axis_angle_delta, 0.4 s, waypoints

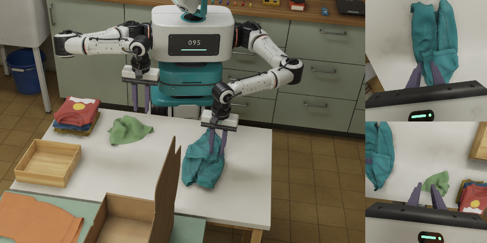R 361 -211 162, 0 0 -100, -23 -97 0, 31. L 474 68 39, 0 0 -100, -28 -96 0, 29. Base. Camera 1839 -202 1184, -80 8 -59, 7 100 3

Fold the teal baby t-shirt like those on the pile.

right rotation: 0.04 0.06 1.00 0.7
left position: -0.1 -0.2 0.0; gripper: 1.1
base: 0.0 0.0 0.0
